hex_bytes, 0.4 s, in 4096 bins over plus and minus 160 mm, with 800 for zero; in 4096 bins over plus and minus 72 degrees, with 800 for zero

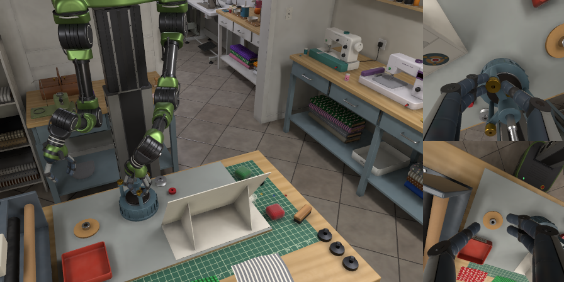R -596 886 1096, 0 100 1, 60 -1 80, 45, tips 0 -32 145, 12 30 146, -12 30 146. L -299 968 1093, 1 100 -1, -99 1 15, 21, tips 0 21 146, 12 -16 147, -12 -17 147. Base. Camera 1971, 0 55 83, 100 0 0

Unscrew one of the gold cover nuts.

7FE7FB803800800800A448008008008008008008008008008038078037FE8016F1FBC80078B7D68008487E28008497E4800800800
